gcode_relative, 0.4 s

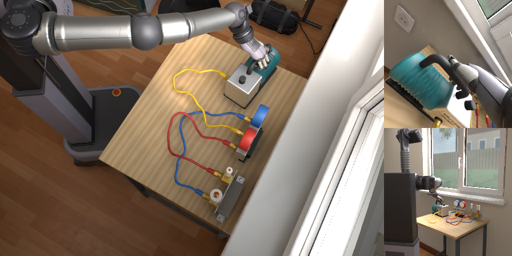R 680 -112 126, 0 0 -100, 73 -69 0, 0, tips 53 81 66, 19 53 79, 4 54 83, -10 51 80. Base. Camera 441 -689 1101, 1 35 -94, 100 -9 -2

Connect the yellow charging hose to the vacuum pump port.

G91 G1 X-3.6 Y2.9 Z0.4
